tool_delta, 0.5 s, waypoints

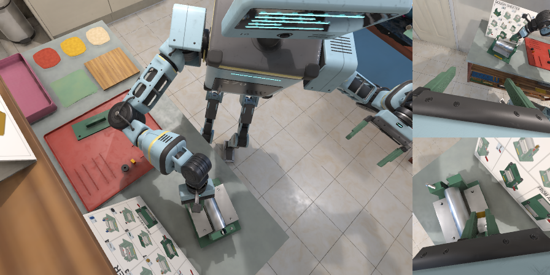R 38 800 80, 6 90 -44, -97 -5 -23, 19. L 565 595 242, -58 62 -52, -68 -1 74, 110. Base. Camera 947, 8 91 40, 100 -9 0

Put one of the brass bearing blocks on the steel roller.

R587432521514499486481 L500500500500500500500
